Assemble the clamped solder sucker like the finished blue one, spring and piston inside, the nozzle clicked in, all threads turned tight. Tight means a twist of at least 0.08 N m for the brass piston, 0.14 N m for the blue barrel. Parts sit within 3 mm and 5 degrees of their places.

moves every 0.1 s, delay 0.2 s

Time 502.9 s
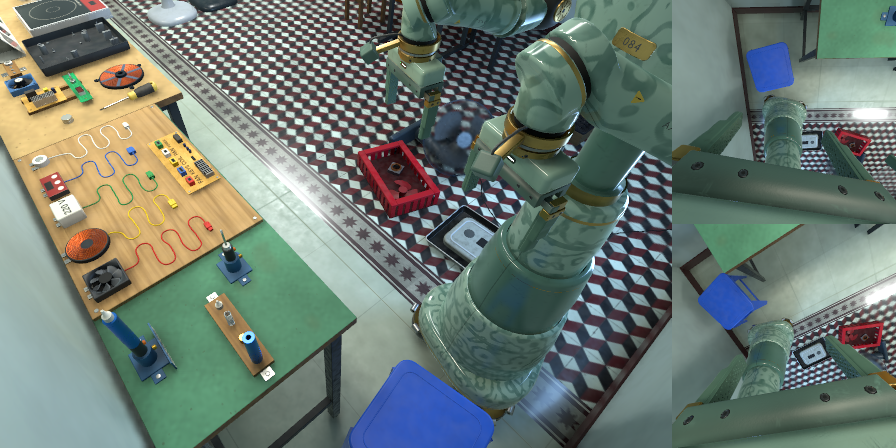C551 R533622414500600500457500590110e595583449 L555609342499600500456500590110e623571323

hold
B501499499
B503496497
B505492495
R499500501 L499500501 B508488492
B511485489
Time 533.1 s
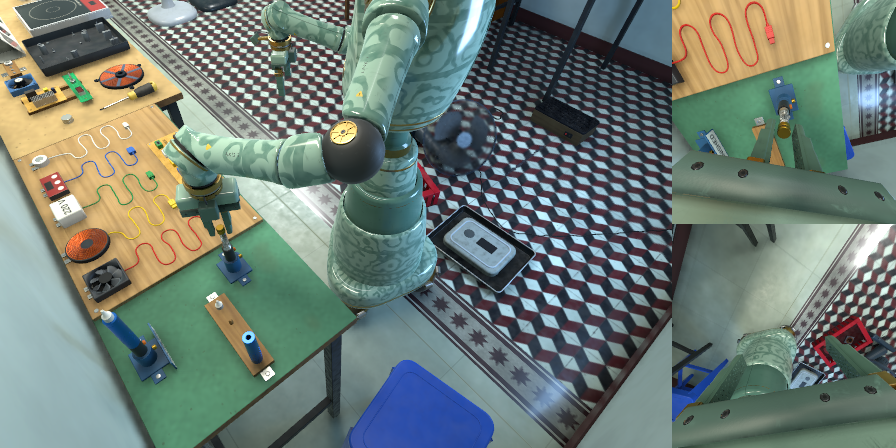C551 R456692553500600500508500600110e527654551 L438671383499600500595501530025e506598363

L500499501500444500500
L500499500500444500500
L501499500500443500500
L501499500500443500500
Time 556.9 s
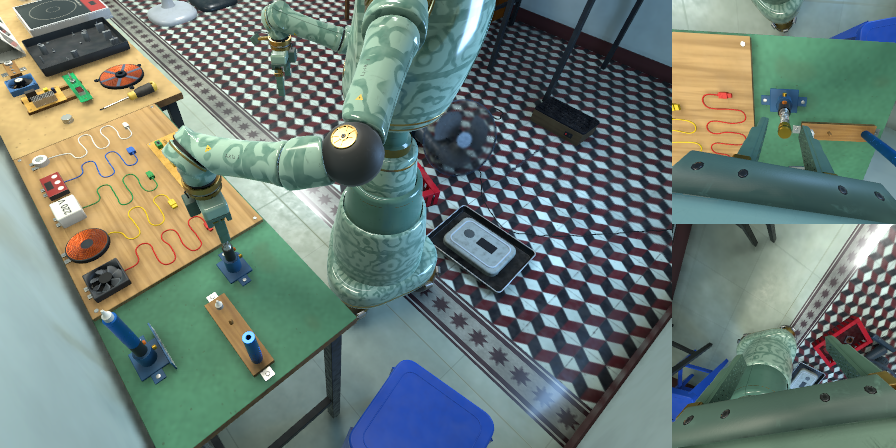C551 R456692553500600500508500600110e527654551 L438671383500600500549500413044e506600363

L502479494500494500500
L506471484500484500500
L511474470500470500500
L516486458500456500500
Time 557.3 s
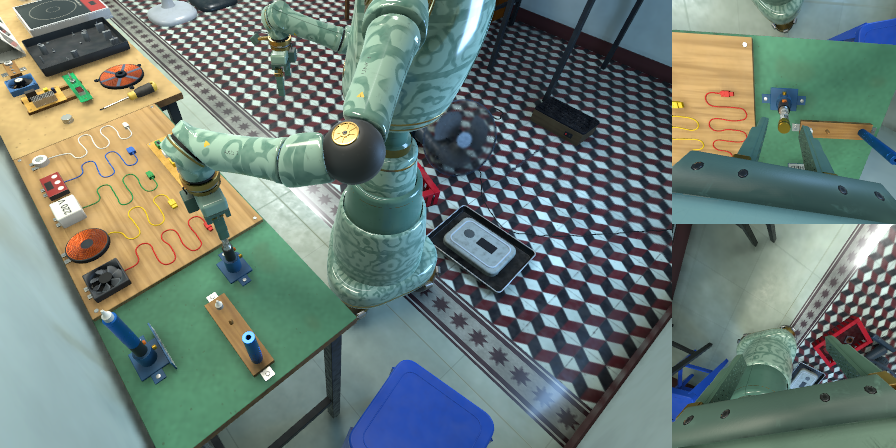C551 R456692553500600500508500600110e527654551 L438667383500600500552500414044e506598362

L519496451500448500500
L520499448500446500500
L520500447500445500500
L520502447500445500500
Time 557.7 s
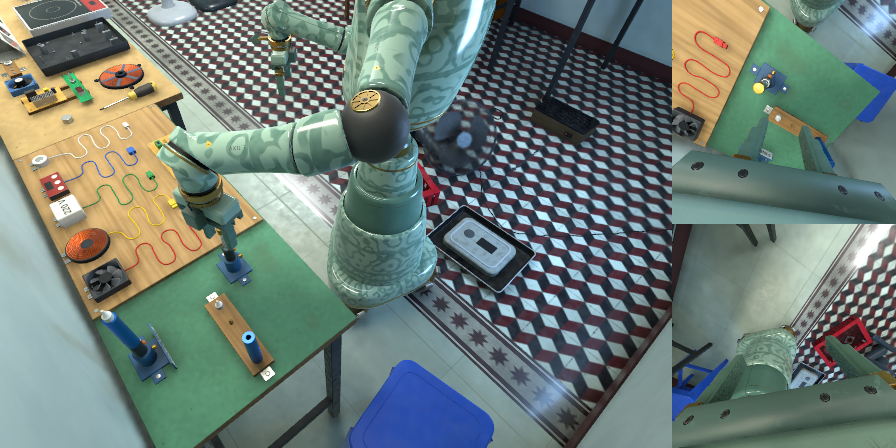C551 R456692553500600500508500600110e527654551 L444660367499600500590501457044e513583358

L519505448499445500500
L519510449499445499500
L517517455500454500500
L514526463500468500500
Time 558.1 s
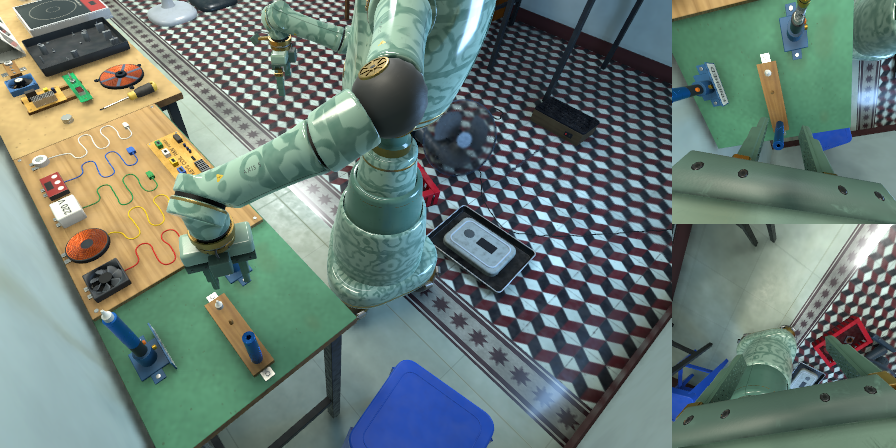C551 R456692553500600500508500600110e527654551 L452661344499600500593501537044e516573357

L510528475499482500500
L505524489
L501515498
L500506501
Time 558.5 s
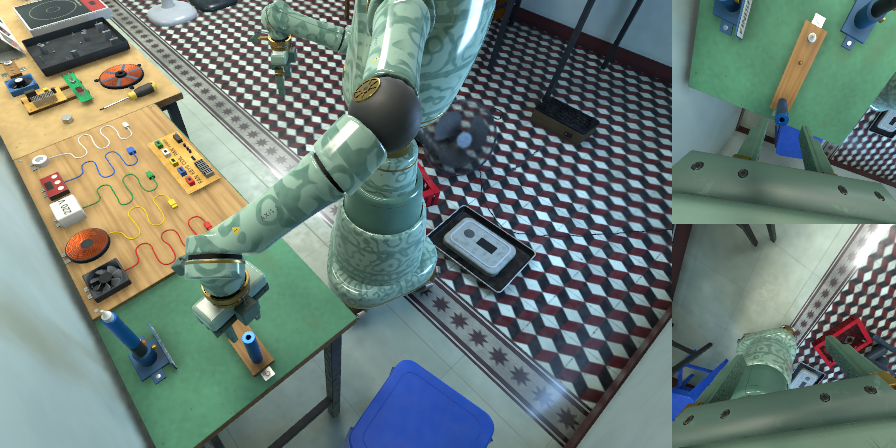C551 R456692553500600500508500600110e527654551 L458671328499600501563500578044e515580358

L500501501500500500500
hold
hold
hold
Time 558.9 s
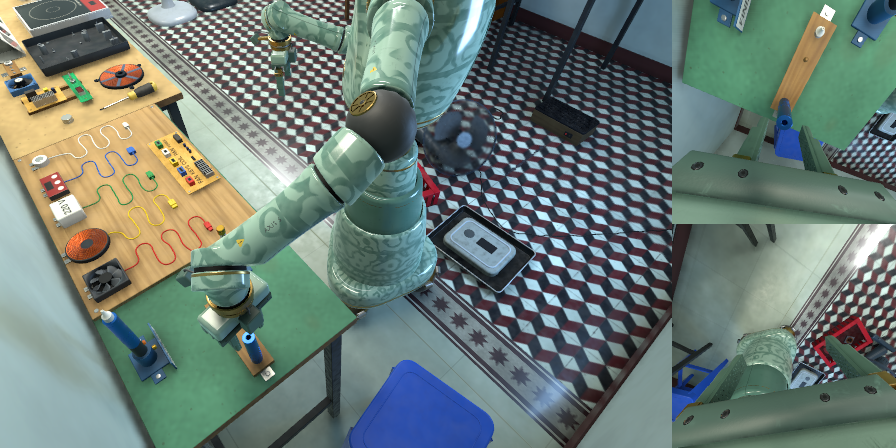C551 R456692553500600500508500600110e527654551 L459675327499600500562501579044e514584358

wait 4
L500508501
L500517501
L500529501
L499537501
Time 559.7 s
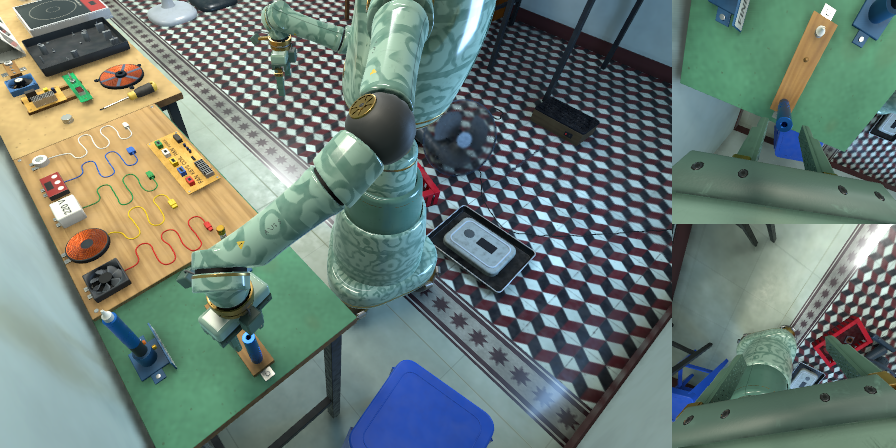C551 R456692553500600500508500600110e527654551 L459677327499600500562501579044e514585358

L499532501
L500521500
L501509500
hold
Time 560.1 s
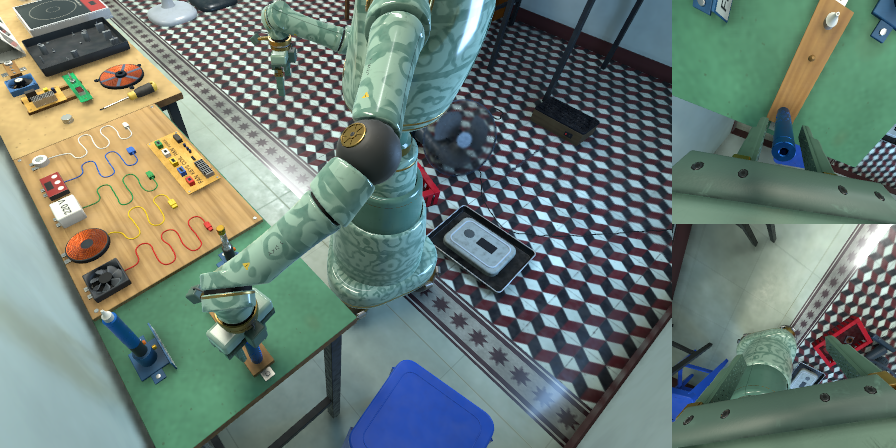C551 R456692553500600500508500600110e527654551 L458690327499600501562500579044e511597361

hold
hold
L500500500500500500460
L500500500500500500460
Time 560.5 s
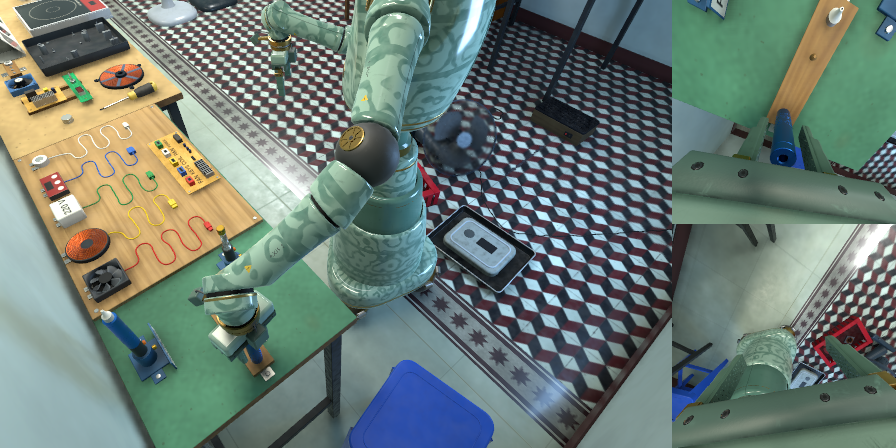C551 R456692553500600500508500600110e527654551 L458692328499600500562501579044e511599362

L500500500500500500474
hold
L500498500
L500492500
L500483500500499500500
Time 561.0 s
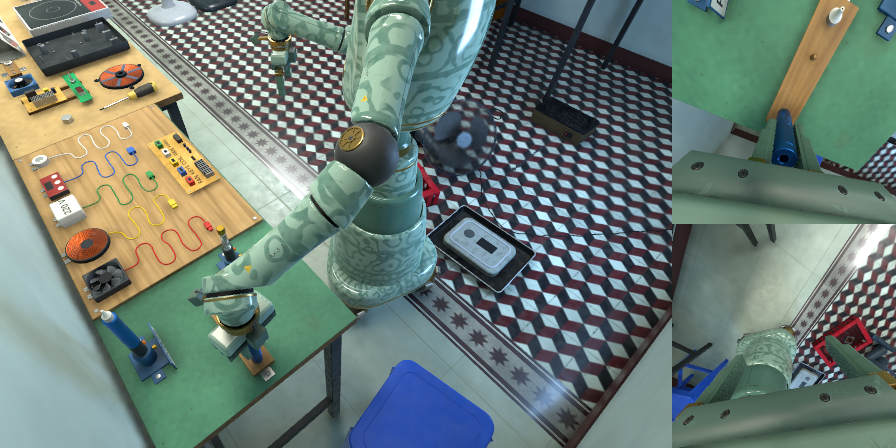C551 R456692553500600500508500600110e527654551 L458692328499600500562501579023e511600362

L500469501500492500500
L500456502500483500500
L498449507500468500500
L495447514501454500500
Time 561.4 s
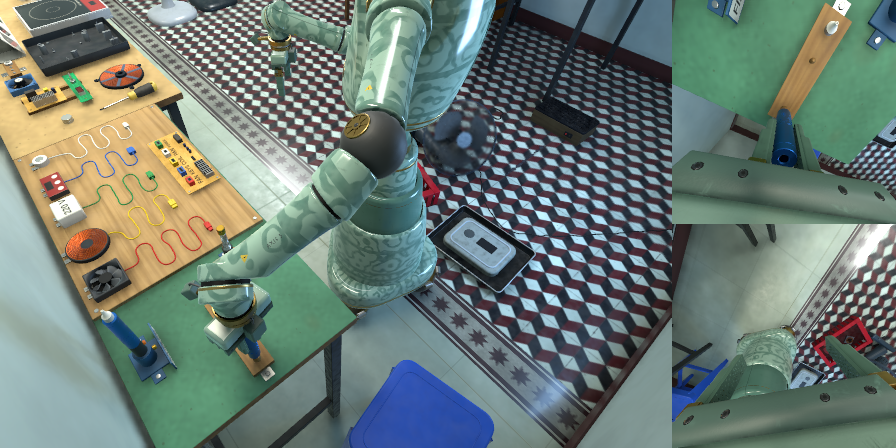C551 R456692553500600500508500600110e527654551 L458682328499600499555501583023e512593360

L492451524501448500500
L489457532501447500500
L486466541501446500500
L484476546501447500500
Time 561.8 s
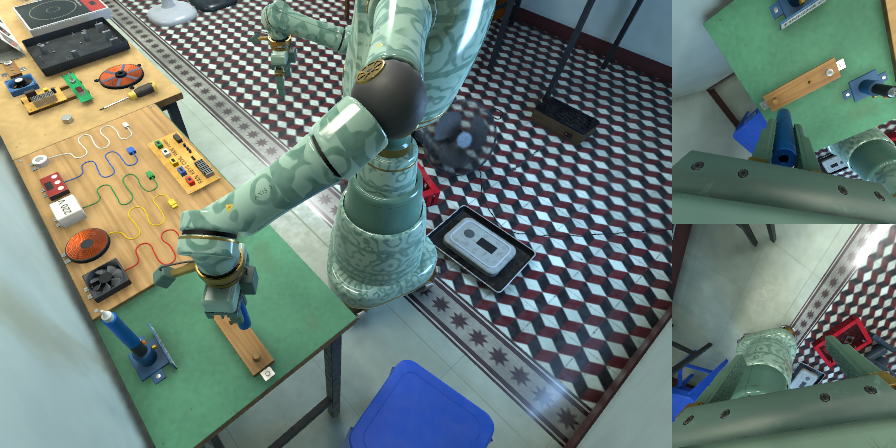C551 R456692553500600500508500600110e527654551 L456662335499600499493501600023e516574357

L482485550501446500500
L481492552501447500500
L481497551501449500500
L482500550501450500500e496556500
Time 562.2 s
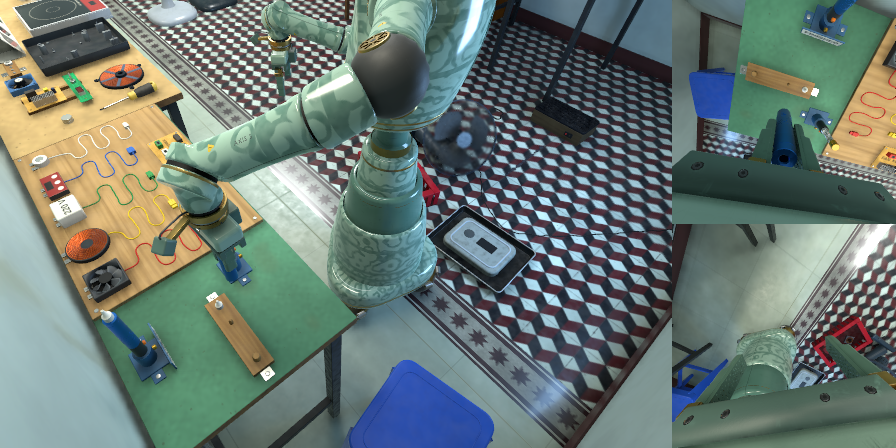C551 R456692553500600500508500600110e527654551 L449652355499600499425500566023e515566358

L483501547500455500500
L482501545500463501500
L486503535500476500500
L492505523500490500500
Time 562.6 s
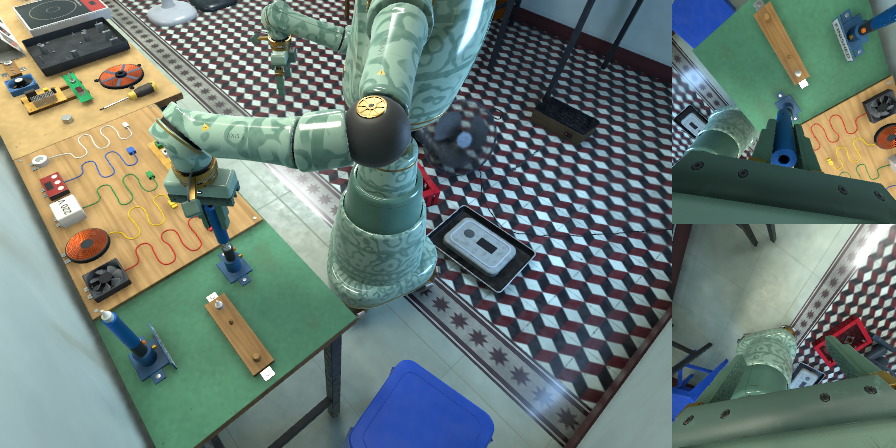C551 R456692553500600500508500600110e527654551 L441652375499600500400499504023e513586359

L497504511
L500502504
hold
hold
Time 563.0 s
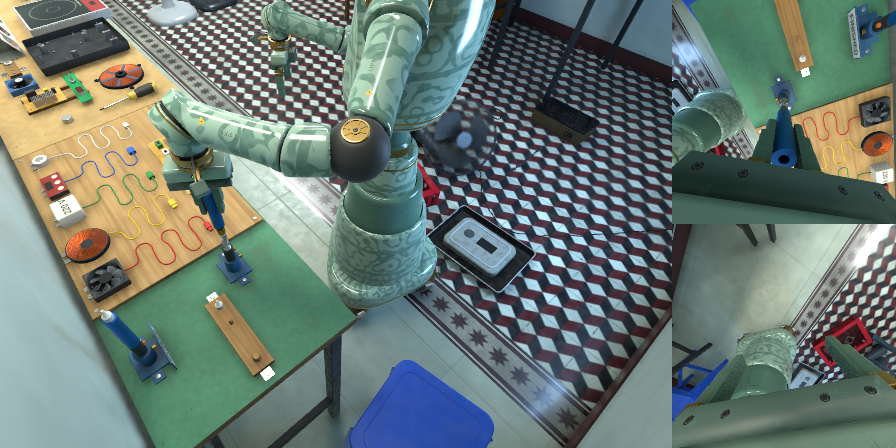C551 R456692553500600500508500600110e527654551 L438654383499600500401499489023e508597362

hold
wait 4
L500503499
L501507499
L501509499
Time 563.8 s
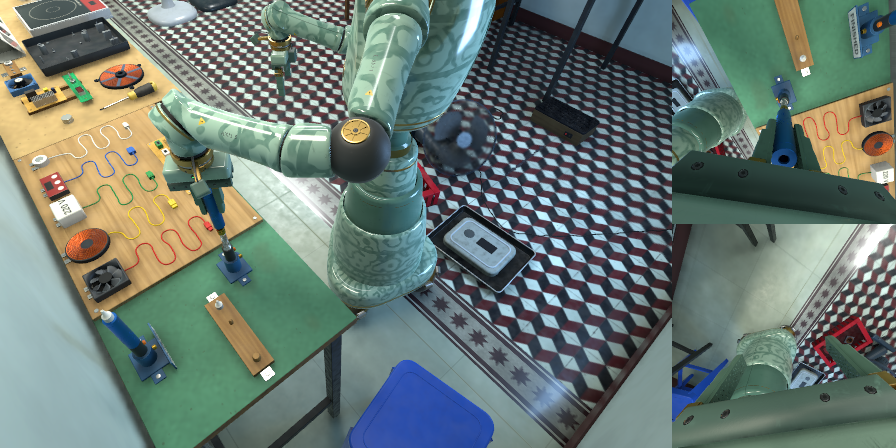C551 R456692553500600500508500600110e527654551 L438654384499600500401499489023e508597362

L500510500
L500511500
L500512500
L501507500
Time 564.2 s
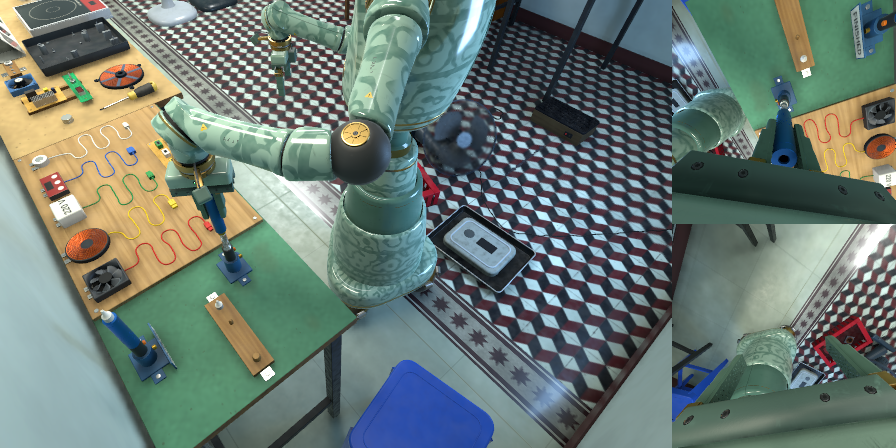C551 R456692553500600500508500600110e527654551 L438658383499600500401499489023e508599362

L501502500
hold
hold
hold
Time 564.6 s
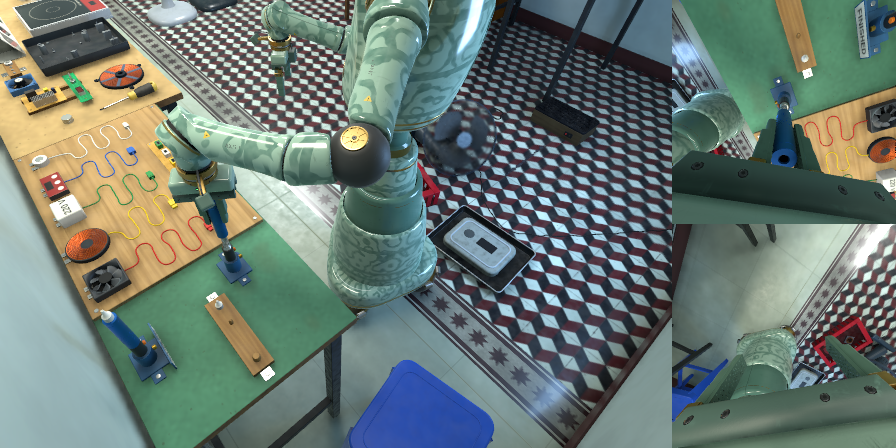C551 R456692553500600500508500600110e527654551 L438661383499600500401499489023e508600363

L500507501
L500514501
L500521501
L500524500e501517506
L500520500
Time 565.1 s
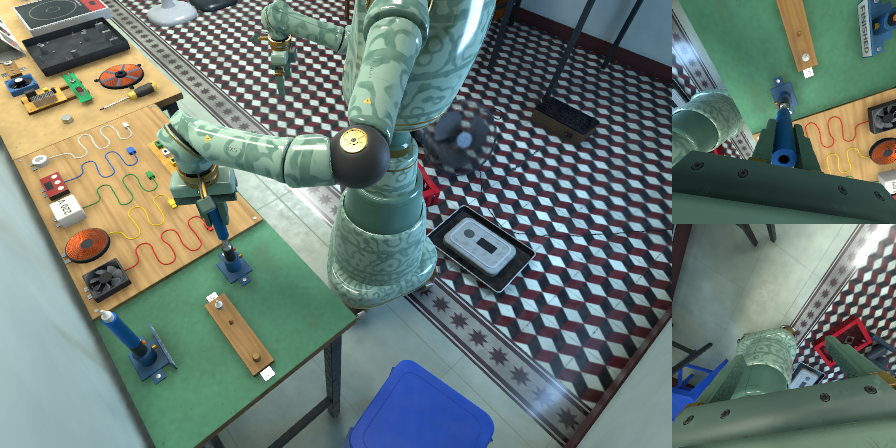C551 R456692553500600500508500600110e527654551 L438664383499600500401499489023e508602364

L500511500
L500504500
hold
hold
